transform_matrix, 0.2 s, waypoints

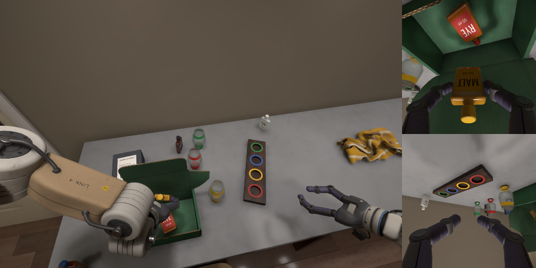R 269 -383 1051, 74 34 -58, -42 91 0, 26, tips 0 -22 146, 0 21 147. L 358 55 1008, 62 -17 -77, 26 97 0, 44, tips 0 30 146, 0 -31 147. Base. Head -11 48. Camera 90 -19 1594, 66 -13 -74, -20 -98 0
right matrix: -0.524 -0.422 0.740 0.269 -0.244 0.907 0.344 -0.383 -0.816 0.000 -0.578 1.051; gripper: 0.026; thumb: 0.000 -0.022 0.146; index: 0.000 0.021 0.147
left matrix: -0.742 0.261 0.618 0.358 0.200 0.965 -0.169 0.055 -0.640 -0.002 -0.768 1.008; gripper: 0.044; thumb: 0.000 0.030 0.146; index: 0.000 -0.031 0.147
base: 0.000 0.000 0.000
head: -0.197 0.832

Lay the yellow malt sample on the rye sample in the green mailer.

right matrix: -0.524 -0.422 0.740 0.269 -0.244 0.907 0.344 -0.383 -0.816 -0.001 -0.578 1.051; index: 0.000 0.021 0.146
left matrix: -0.741 0.261 0.619 0.357 0.199 0.965 -0.169 0.056 -0.641 -0.002 -0.767 0.964; gripper: 0.030; thumb: 0.000 0.017 0.143; index: 0.000 -0.012 0.142
base: 0.000 0.000 0.001
